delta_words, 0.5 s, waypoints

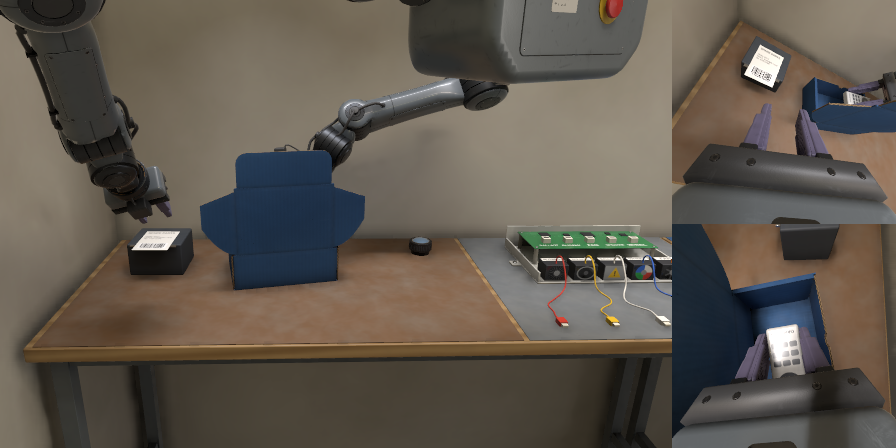R -122 405 1161, -57 81 -14, -24 0 97, 43. L -336 321 976, 1 64 77, 96 -23 17, 36. Base. Camera 522, 0 33 94, 100 -1 0

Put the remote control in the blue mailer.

R left 2 down 55 near 6 close 10 L right 0 open 40 B500500500
